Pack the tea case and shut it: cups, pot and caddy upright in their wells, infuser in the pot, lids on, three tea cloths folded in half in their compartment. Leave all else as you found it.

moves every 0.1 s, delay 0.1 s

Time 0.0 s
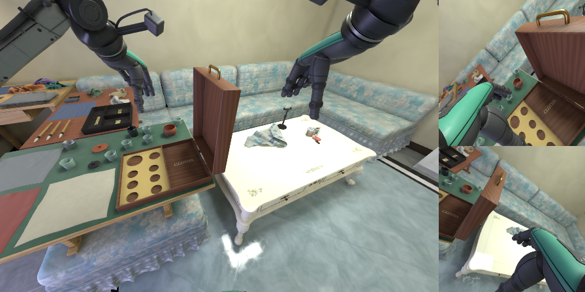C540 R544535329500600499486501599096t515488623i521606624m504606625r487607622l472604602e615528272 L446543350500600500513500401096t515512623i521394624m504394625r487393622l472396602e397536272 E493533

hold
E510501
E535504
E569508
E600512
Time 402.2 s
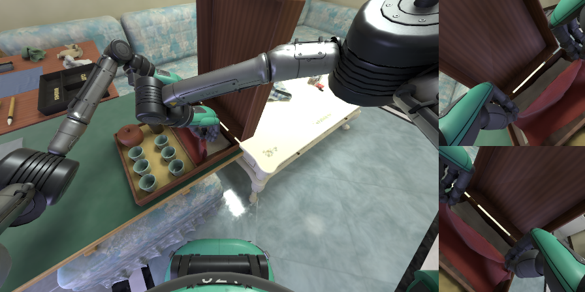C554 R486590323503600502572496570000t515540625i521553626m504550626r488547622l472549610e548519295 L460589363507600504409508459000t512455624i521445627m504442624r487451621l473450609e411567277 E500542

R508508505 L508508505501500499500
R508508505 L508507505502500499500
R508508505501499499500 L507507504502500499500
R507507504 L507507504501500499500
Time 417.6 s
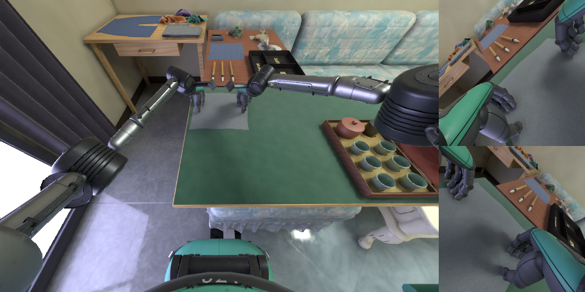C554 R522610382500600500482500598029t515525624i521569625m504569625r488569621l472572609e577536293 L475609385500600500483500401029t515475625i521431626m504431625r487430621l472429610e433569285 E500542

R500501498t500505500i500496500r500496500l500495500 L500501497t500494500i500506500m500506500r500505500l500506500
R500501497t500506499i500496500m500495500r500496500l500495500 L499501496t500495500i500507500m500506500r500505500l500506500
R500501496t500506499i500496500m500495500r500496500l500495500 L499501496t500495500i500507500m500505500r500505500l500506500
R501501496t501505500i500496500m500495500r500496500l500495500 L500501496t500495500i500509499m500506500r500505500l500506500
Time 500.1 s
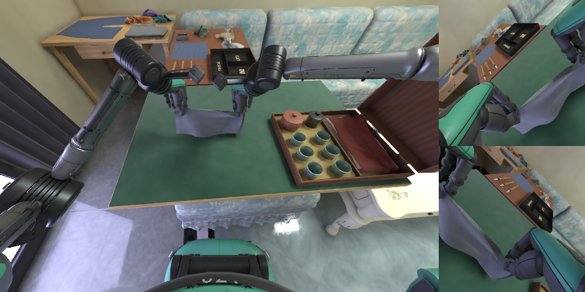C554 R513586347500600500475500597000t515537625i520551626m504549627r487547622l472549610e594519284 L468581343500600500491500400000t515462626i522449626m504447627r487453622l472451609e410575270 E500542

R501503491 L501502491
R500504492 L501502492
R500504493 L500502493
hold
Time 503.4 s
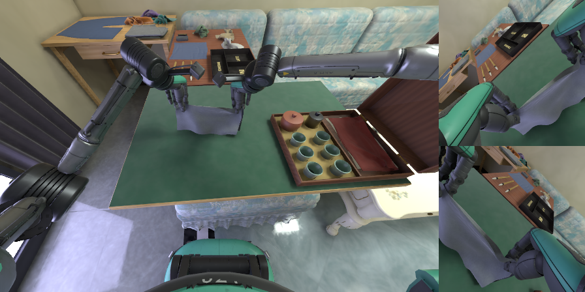C554 R513588354500600500475500597000t515537625i520551626m504549627r487547622l472549610e591520286 L467582351500600500491500400000t515462626i522449626m504447627r487453622l472451609e412574273 E500542

hold
hold
hold
hold
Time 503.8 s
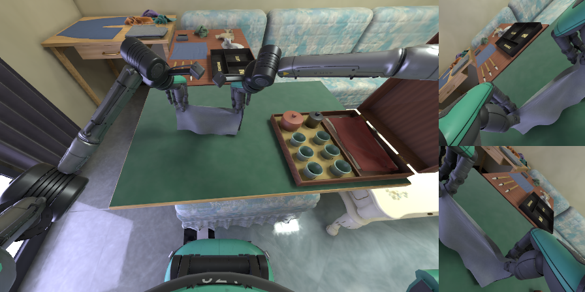C554 R513588354500600500475500597000t515537625i520551626m504549627r487547622l472549610e591520286 L467582351500600500491500400000t515462626i522449626m504447627r487453622l472451609e412574273 E500542

hold
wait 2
R500503499 L500501499
R500506498 L501502499
R500507497 L501503499
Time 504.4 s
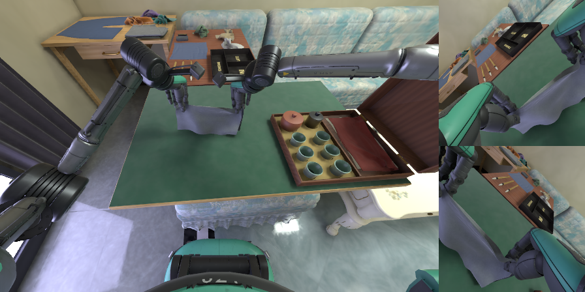C554 R513589354500600500475500597000t515537625i520551626m504549627r487547622l472549610e591520286 L467582351500600500491500400000t515462626i522449626m504447627r487453622l472451609e412575273 E500542

R501507497 L501503498
R501507495 L501503496
R500507493 L502503495
R500506492 L502503493
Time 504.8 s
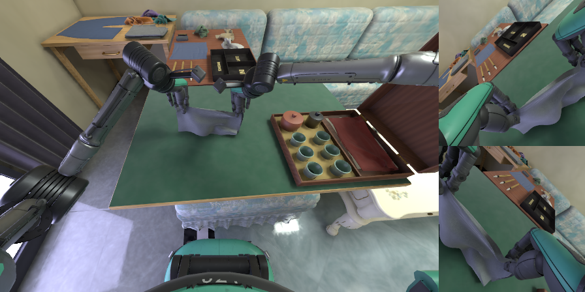C554 R513592353500600500475500597000t515537625i520551626m504549627r487547622l472549610e591521286 L468584350500600500491500400000t515462626i522449626m504447627r487453622l472451609e412575272 E500542

R501506492 L501503492
R501505492 L501503493
R501505491 L501502493
R501506491 L501503492
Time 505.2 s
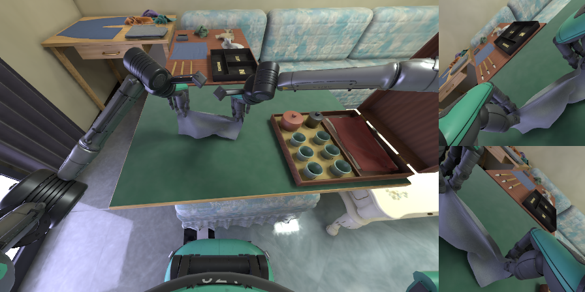C554 R513594349500600500475500597000t515537625i520551626m504549627r487547622l472549610e593522285 L468585347500600500491500400000t515462626i522449626m504447627r487453622l472451609e412577270 E500542

R500507490 L502503491
R501507490 L502503491
R501506489 L501503491
R501506489 L501503490
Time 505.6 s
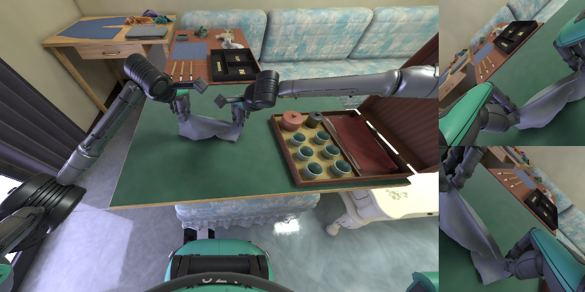C554 R514597345500600500475500597000t515537625i520551626m504549627r487547622l472549610e594524284 L469587343500600500491500400000t515462626i522449626m504447627r487453622l472451609e411578268 E500542

R500506489 L502503490
R500507490 L502503491
R501507490e501499499 L501503491
R501506490e501499499 L501503491
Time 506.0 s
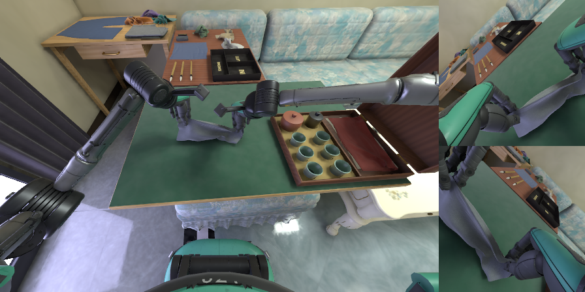C554 R514600341500600500475500597000t515537625i520551626m504549627r487547622l472549610e596525284 L470588340500600500491500400000t515462626i522449626m504447627r487453622l472451609e410579266 E500542

R500506489 L501503491
R501507489 L502503490
R501506490 L502503490
R501506490 L502502491
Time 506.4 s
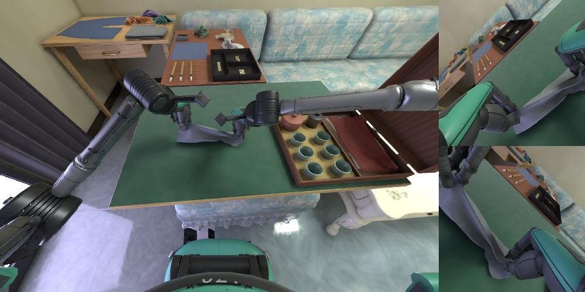C554 R514603336500600500475499597000t515537625i520551626m504549627r487547622l472549610e597525283 L471590335500600500491500400000t515462626i522449626m504447627r487453622l472451609e409580264 E500542

R501507489 L501502491
R501507489 L501503491
R501507489 L502503491
R501506490 L502503491
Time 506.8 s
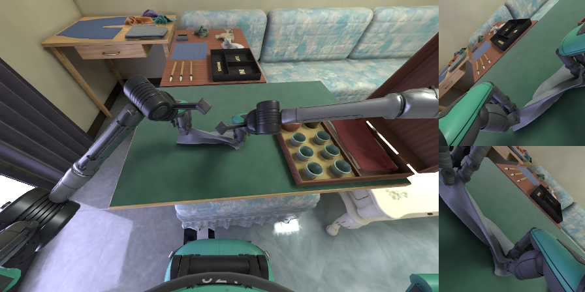C554 R515606332500600500475500597000t515537625i520551626m504549627r487547622l472549610e598527282 L471591332499600500491500400000t515462626i522449626m504447627r487453622l472451609e408582262 E500542

R501506491 L501503492
L500501495
R500501498
hold
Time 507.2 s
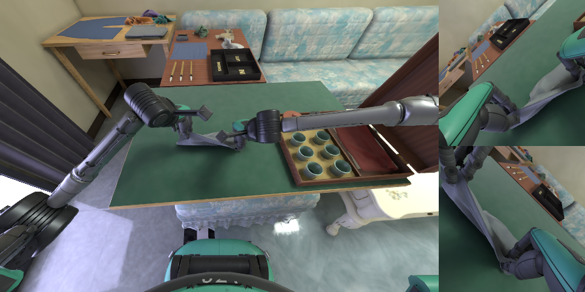C554 R515608329500600500475499597000t515537625i520551626m504549627r487547622l472549610e599528282 L472592329500600500491500400000t515462626i522449626m504447627r487453622l472451609e407582260 E500542

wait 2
Rt502516494i501493497m500498497r500504500l500504500
Rt501504498i501504500m500507499r500507499l500509500
Rt500496499i501511501m500513500r500513500l500512500
Rt500495499i500508499m500512500r500509500l500510500
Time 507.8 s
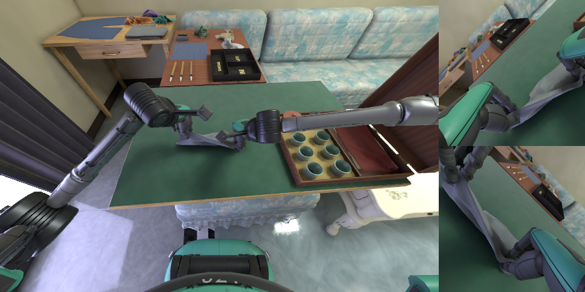C554 R515608328500600500475500597000t515536625i521551626m504551626r487550622l472553609e599528282 L472592329499600500491500400000t515462626i522449626m504447627r487453622l472451609e407582260 E500542

Rt500493499i500512498r500509500l500507500
Rt500497500i500506499l500505500
hold
Rt500497501i500503501m500503500r500504500l500504500
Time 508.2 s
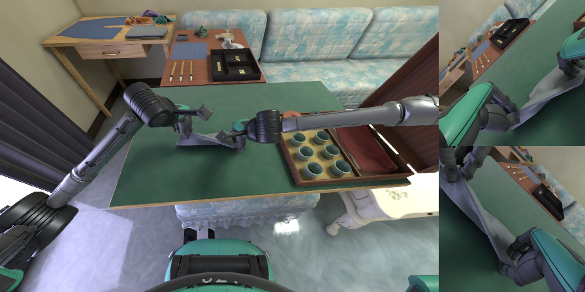C554 R515608328500600500475500597017t515531624i521563625m504563626r487562621l472564610e599528282 L472592329500600500491500400000t515462626i522449626m504447627r487453622l472451609e407582260 E500542

R500496499t500492500i500507500m500508499r500509500l500509500
R500492498t500487500i500513500m500513500r500512500l500512500
R500489496t500486500i500514500m500514500r500513500l500513500
R500488495r500510500l501509500
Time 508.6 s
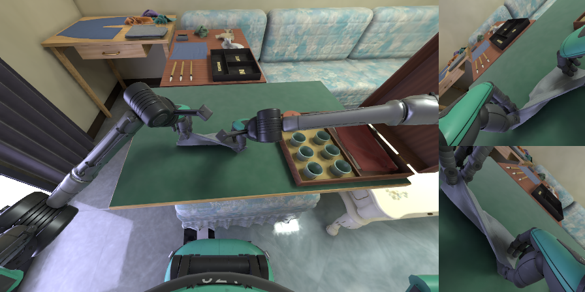C554 R515607328500600500475500597026t515526625i521568625m504568625r487568621l472570610e599528281 L472592329500600500491500400000t515462626i522449626m504447627r487453622l472451609e407582260 E500542

R500489495i500504500
R500490496r500502500
R500492496
R500494497
